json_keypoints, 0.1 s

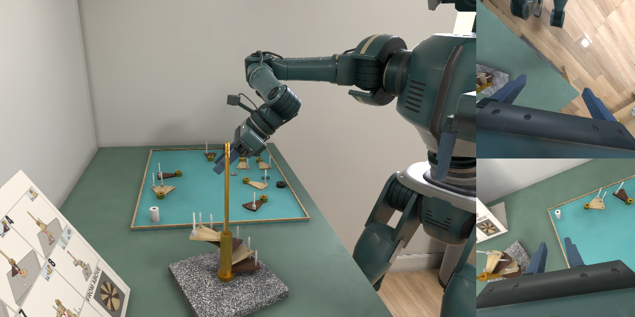R 475 -329 175, 53 -43 -74, -64 -77 -1, 35. L 379 174 292, 0 0 -100, 0 100 0, 110. Base. Camera 936 307 504, -59 -72 -37, -78 62 2
{"right": {"points": [411.8, -278.0, 263.0, 492.3, -308.3, 175.0, 457.2, -350.7, 174.6]}, "left": {"points": [378.6, 173.7, 411.8, 378.7, 238.6, 291.7, 378.8, 108.6, 291.9]}, "base": [0.0, 0.0, 0.000]}

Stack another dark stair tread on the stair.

{"right": {"points": [396.1, -322.1, 256.8, 473.5, -358.2, 168.1, 435.3, -397.9, 168.1]}, "left": {"points": [378.5, 173.6, 411.8, 378.6, 238.6, 291.8, 378.7, 108.6, 291.8]}, "base": [0.2, 0.0, 0.000]}
